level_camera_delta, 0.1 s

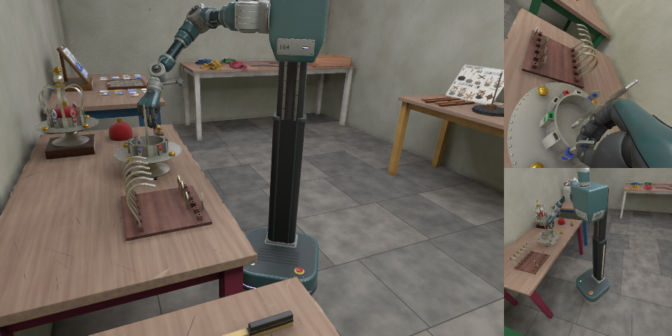R -393 403 1335, -2 100 -6, -14 -6 -99, 0, tips 15 39 124, 24 53 125, 6 54 125, -10 43 56, -22 42 51. Base. Camera 1308, 1 40 92, 100 -3 0

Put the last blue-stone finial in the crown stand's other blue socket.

R500503500t503516494i498490496m499492496r499499500l500500500 B500500500
